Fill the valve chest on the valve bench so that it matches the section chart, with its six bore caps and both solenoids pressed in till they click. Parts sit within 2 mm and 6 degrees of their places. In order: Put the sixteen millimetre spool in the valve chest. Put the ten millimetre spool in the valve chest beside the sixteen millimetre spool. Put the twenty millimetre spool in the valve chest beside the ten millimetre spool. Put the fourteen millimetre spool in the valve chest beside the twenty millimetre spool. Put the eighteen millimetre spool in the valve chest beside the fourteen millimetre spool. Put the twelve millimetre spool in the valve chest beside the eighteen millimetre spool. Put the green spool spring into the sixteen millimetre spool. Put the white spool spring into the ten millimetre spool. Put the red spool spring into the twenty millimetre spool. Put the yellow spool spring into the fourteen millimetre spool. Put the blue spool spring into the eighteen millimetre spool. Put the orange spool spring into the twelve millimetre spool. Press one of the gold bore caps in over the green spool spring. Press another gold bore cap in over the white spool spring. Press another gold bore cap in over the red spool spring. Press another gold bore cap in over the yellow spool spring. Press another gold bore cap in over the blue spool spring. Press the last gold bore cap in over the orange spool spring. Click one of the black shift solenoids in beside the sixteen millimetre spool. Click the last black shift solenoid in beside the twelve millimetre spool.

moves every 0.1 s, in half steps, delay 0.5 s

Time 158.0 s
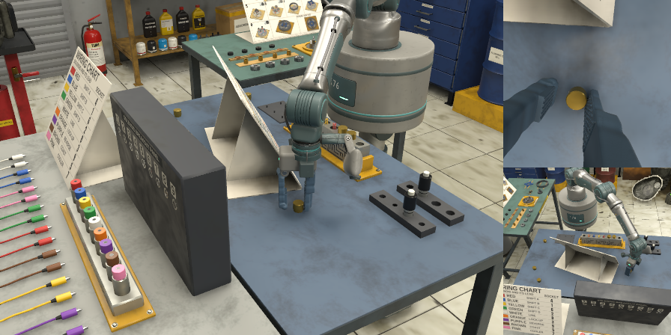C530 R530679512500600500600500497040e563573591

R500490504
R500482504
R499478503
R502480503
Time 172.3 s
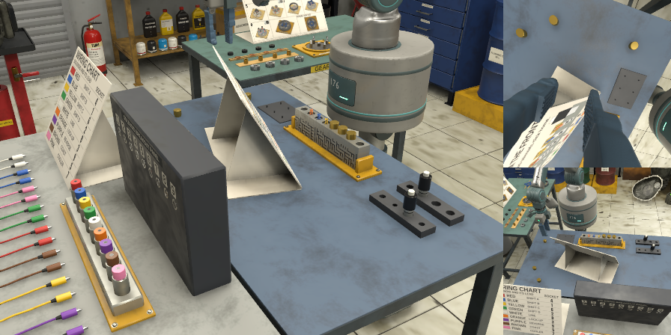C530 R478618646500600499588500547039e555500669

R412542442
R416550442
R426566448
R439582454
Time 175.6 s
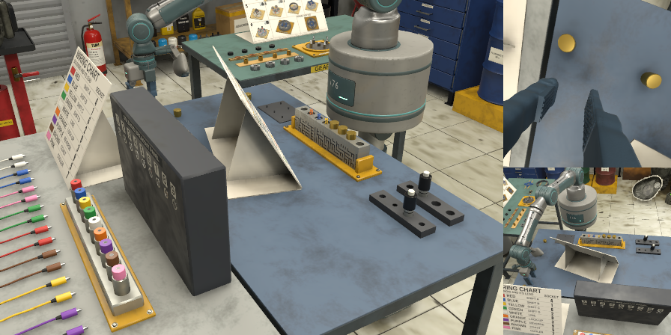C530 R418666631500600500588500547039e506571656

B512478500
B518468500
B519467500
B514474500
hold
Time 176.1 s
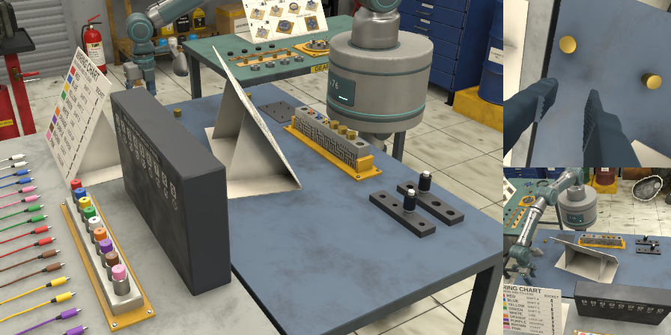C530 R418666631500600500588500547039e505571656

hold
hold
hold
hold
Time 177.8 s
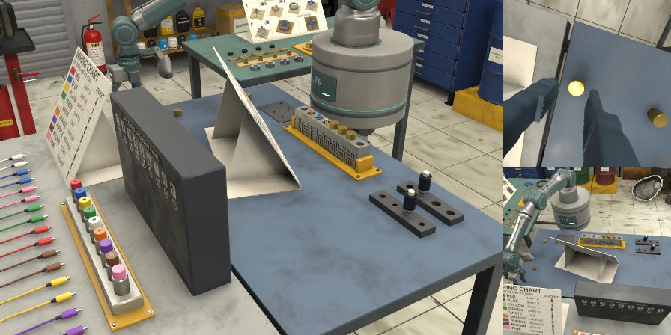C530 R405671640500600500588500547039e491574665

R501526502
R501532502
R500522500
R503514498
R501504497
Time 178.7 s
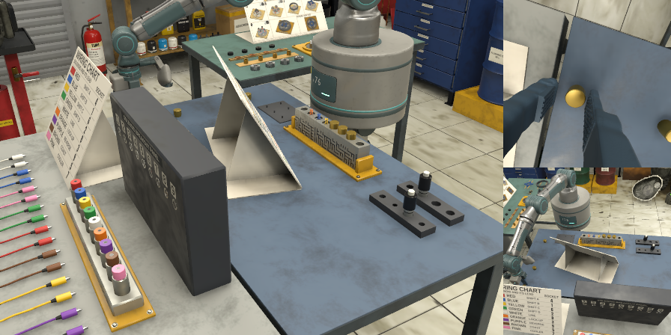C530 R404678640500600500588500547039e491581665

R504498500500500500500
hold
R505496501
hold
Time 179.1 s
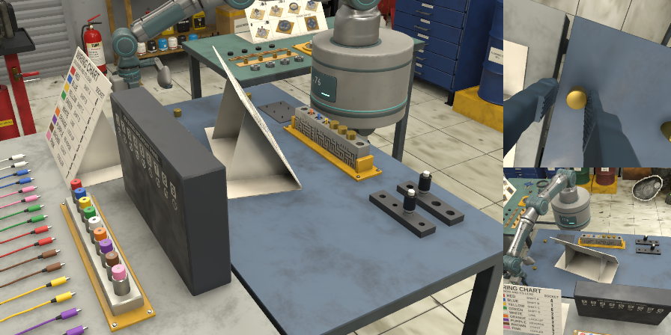C530 R404679640500600500588500547039e490582665

hold
R504490500
R504482500
R504478500
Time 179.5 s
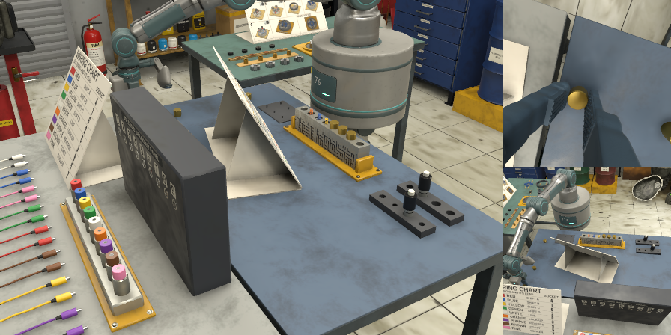C530 R404679640500600500588500548025e490583665

R504480500
hold
R504492500
hold
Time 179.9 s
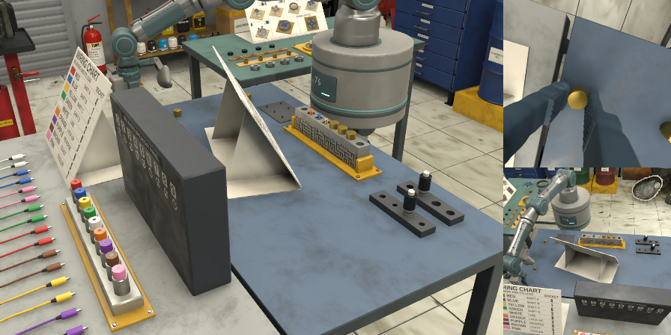C530 R404678640500600500588500548025e490583665

hold
hold
hold
R507496501
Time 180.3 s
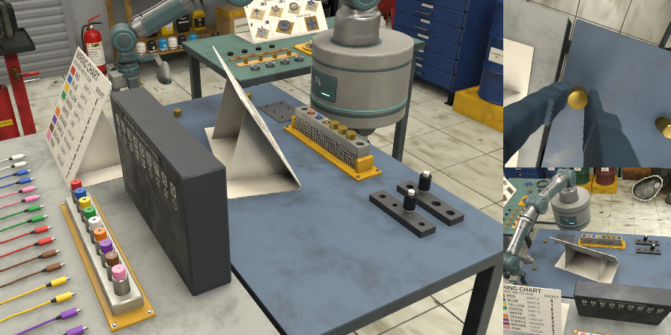C530 R404676640500600500588500548025e491580665

hold
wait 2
R508484502
R516468504
R539454512
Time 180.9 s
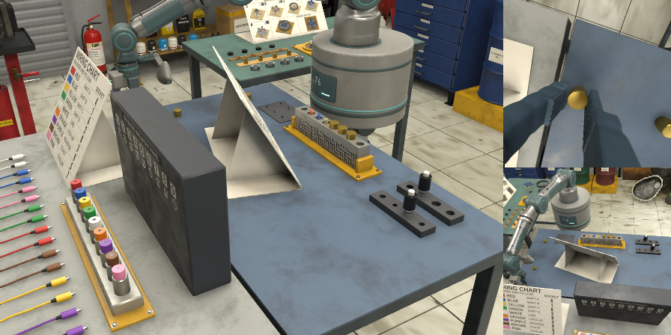C530 R404675640500600500588500548025e491580665

R567452521
R589452530
R602454534
R605456535
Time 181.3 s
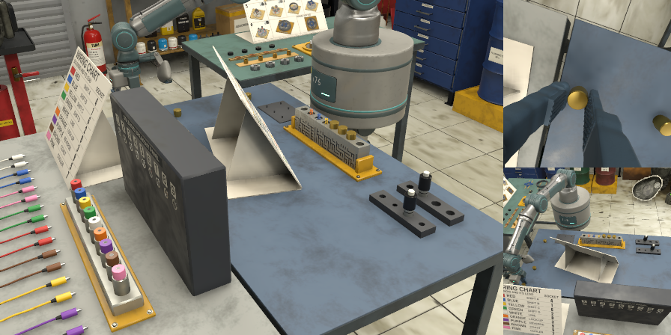C530 R404674640500600500588500548025e491578665

R605456535
R605456535
R606456536502500496500
R607456534
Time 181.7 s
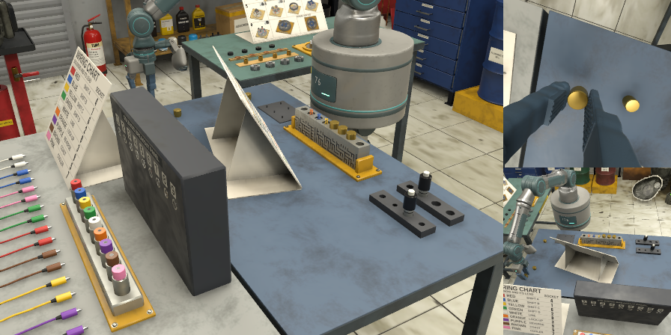C530 R418665645499600500588501548025e496554667

R606456529
R607454518
R607452501
R604454480
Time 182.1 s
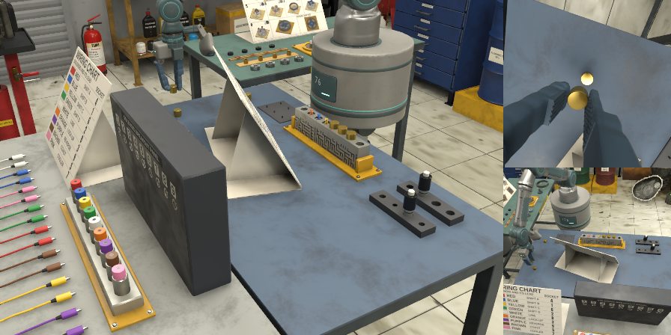C530 R440656653499600500588501548025e508530671

R599454460
R593456445
R587458439
R574464444
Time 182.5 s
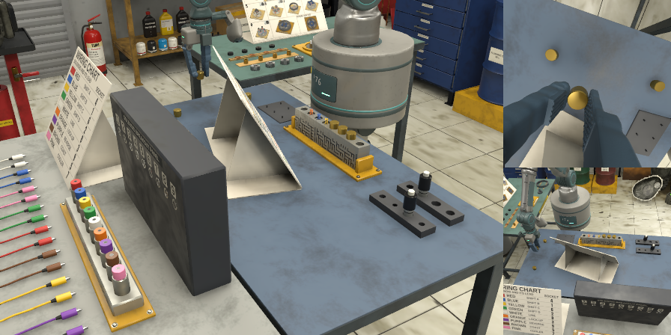C530 R462647658499600500588501548025e522514675

R559472455
R546486464
R541498467
R554508458
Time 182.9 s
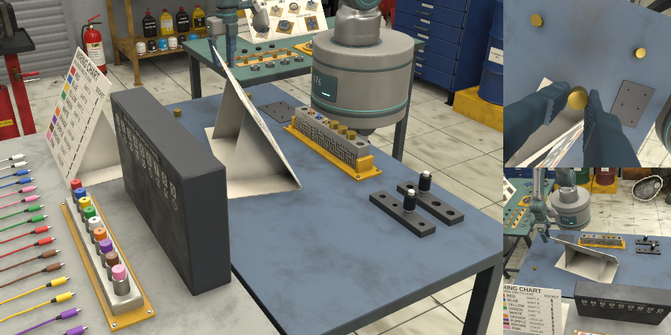C530 R480639651499600501588500547025e538503673

R574514444
R587516434499500498500
R592518431
R590518432
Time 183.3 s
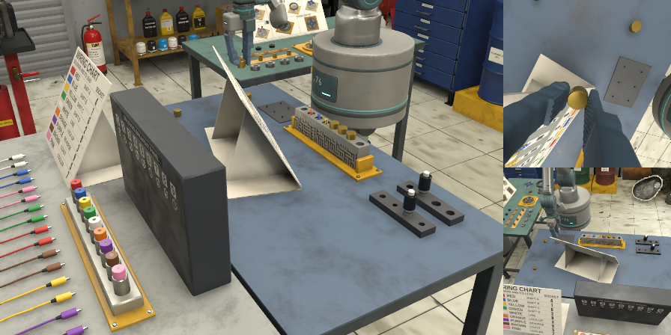C530 R493634641500600501588500547025e549498671

R590518432499500498500
R590518432
R590518432
R590518432
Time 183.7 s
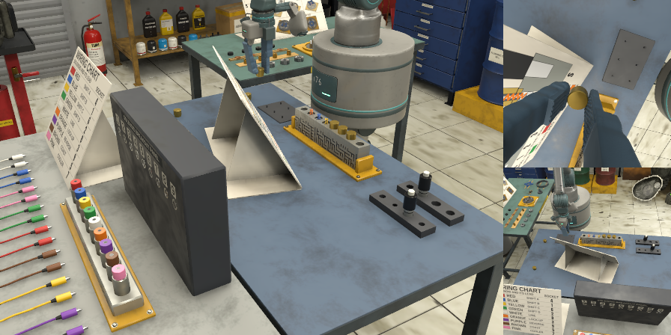C530 R510637628500600501588499547025e553498665

R590516432
R587516434
R582516437
R561516454
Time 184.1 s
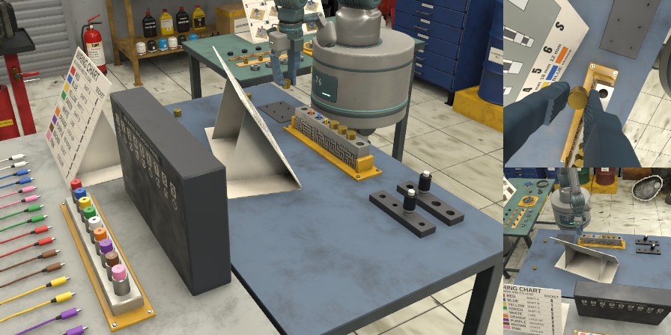C530 R529642613500600502588499547025e560499657

R539512471
R518506487499500498500
hold
hold
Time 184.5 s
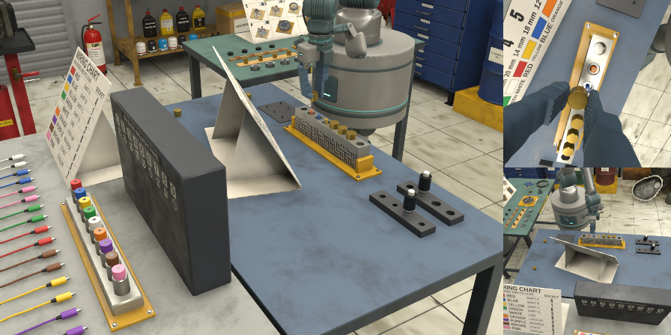C530 R548646599500600501588499547025e567501647

R501496502
hold
hold
R499498503
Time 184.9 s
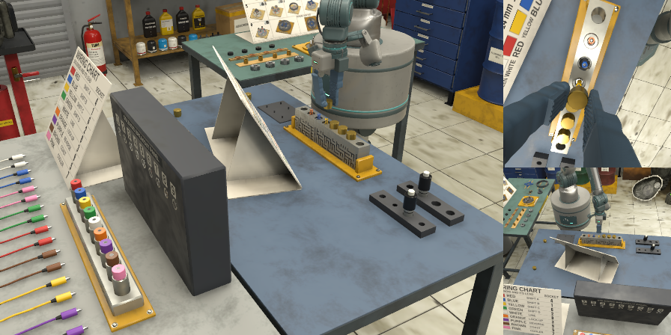C530 R555648593501600501588498547025e570504641

R498498504
hold
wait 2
R502510503
R501524502497500499500
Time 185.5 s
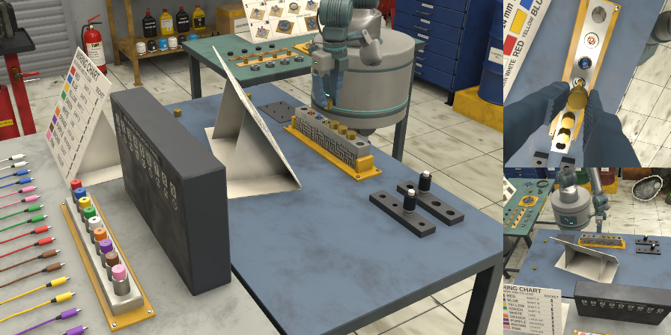C530 R555648593501600501588498547025e570504641

R501534502
R500534504
R500528504
R500522504
R501516502
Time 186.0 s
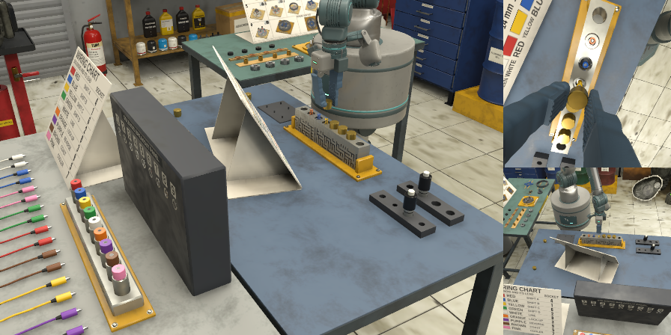C530 R555649594501600501588498547025e570504640

R501514502
R501512502
R499512503
R499516503
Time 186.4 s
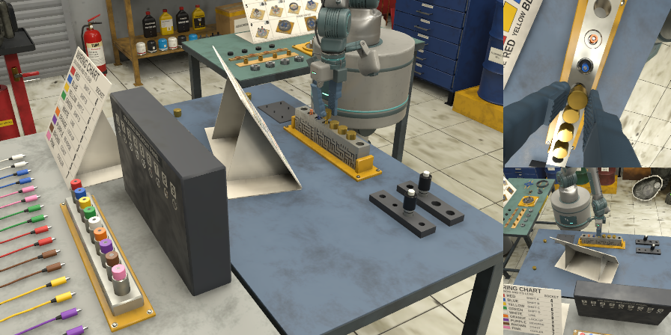C530 R555657593502600500588498547025e568508635

R500518504
hold
hold
R502502503
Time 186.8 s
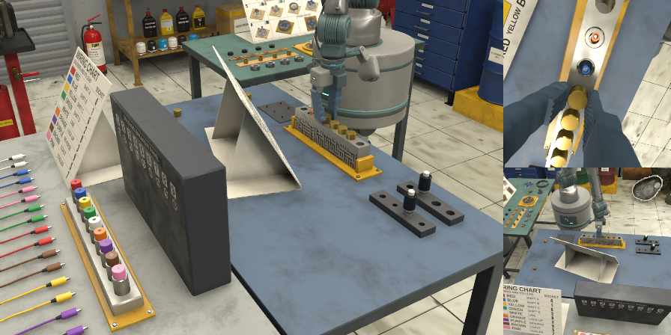C530 R555660593502600500588499547025e567510633

R502494503
hold
hold
hold
hold
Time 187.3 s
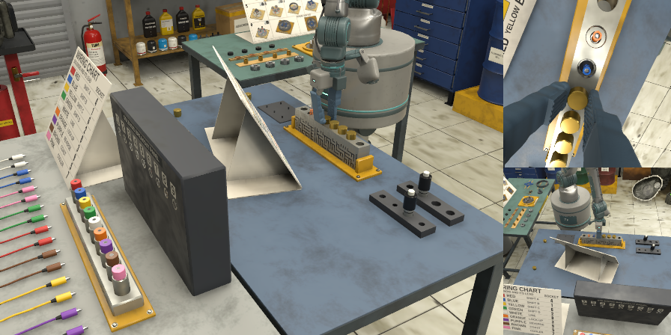C530 R554662593501600499588499548024e567511631

R500496504
R502498503500500500515
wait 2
R499498503
hold
R505498504
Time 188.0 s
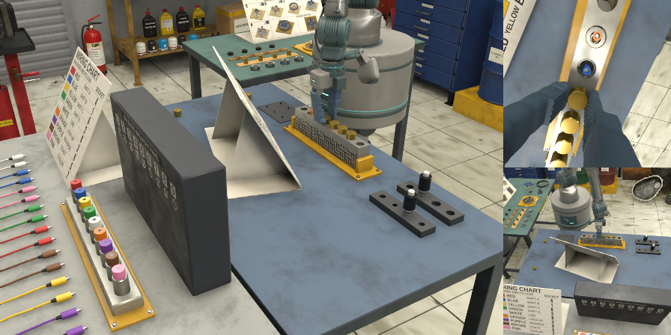C530 R554661593501600500588499548024e567511631

R507498505
R506494506
R503490505
R502478503
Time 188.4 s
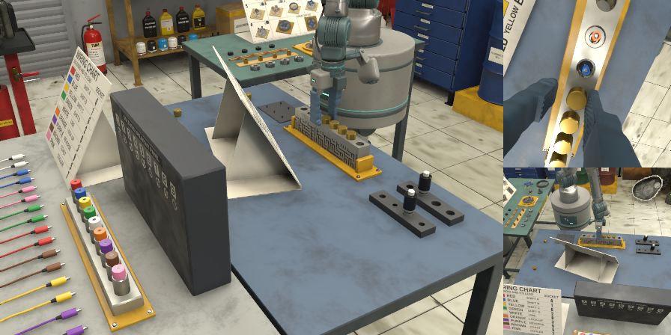C530 R555662593501600500588499548040e567511631

R499466503
R488452511
R474444524
R452448541
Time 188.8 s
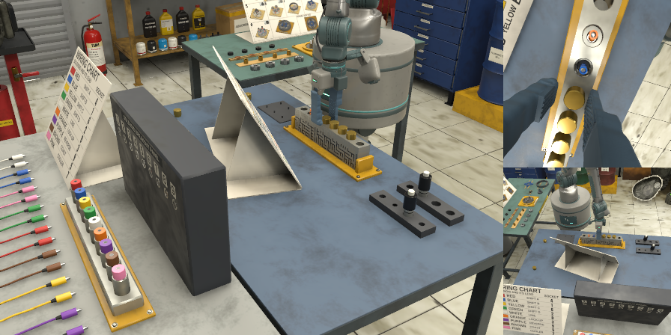C530 R555661594501600500588499547040e567511632

R432458555
R418464563
R416464566
R416462566
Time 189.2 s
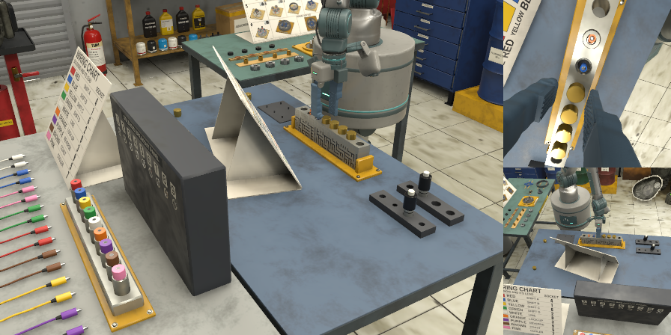C530 R555655594501600500588499548040e568507637

R417462568
R416462566
R416464566
R414462567
